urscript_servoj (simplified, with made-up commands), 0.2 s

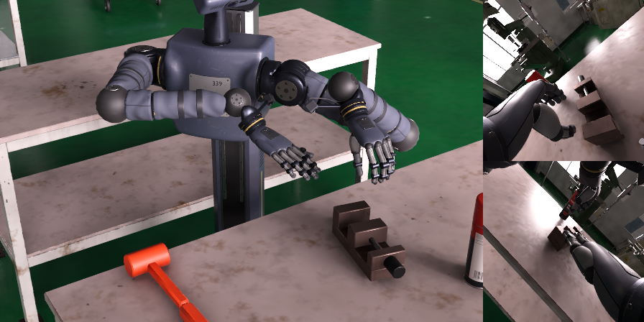R joints 95 -9 -88 100 -122 56 -126, 342 287 101, 6 20 -98, 37 90 21, 30, tips 56 104 74, 27 144 97, 4 153 102, -18 145 98, -40 123 85. L joints -2 69 39 133 44 -109 52, 393 502 169, 17 17 -97, -70 -67 -24, 56, tips 15 -11 124, 21 -82 125, 4 -82 126, -12 -83 122, -27 -84 109. Torso joints 600. Camera 1953 730 1064, -83 -29 -48, -32 95 -2
right: servoj([1.6505, -0.1639, -1.5288, 1.7501, -2.1333, 0.9716, -2.2038])
right: rq_move(176)
right: set_thumb([0.056, 0.104, 0.074])
right: set_index([0.027, 0.144, 0.097])
right: set_middle([0.004, 0.153, 0.102])
right: set_ring([-0.018, 0.145, 0.098])
right: set_little([-0.040, 0.123, 0.085])
left: servoj([-0.0424, 1.2026, 0.6821, 2.3194, 0.7691, -1.9086, 0.9145])
left: rq_move(106)
left: set_thumb([0.015, -0.011, 0.124])
left: set_index([0.021, -0.082, 0.125])
left: set_middle([0.004, -0.082, 0.126])
left: set_ring([-0.012, -0.083, 0.122])
left: set_little([-0.027, -0.084, 0.109])
set_torso([0.600])

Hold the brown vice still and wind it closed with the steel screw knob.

halt
